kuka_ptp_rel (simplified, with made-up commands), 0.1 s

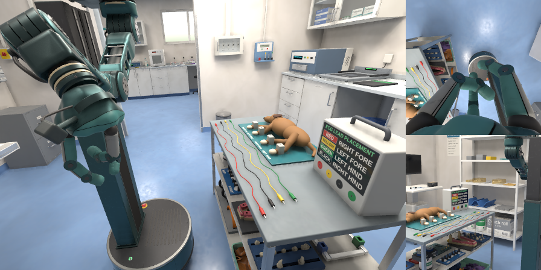R joints 88 53 70 33 -96 134, 156 -574 318, 1 -3 -100, -85 52 -2, 27, tips 0 28 103, 16 9 153, -16 9 153. Torso joints 734. Base. Camera 316 -874 518, 6 91 -42, 99 -9 -5

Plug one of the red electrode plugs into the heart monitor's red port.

GRIP(26.5)
SET_base({forward 28.3, left -0.3, turn_left -1.54})
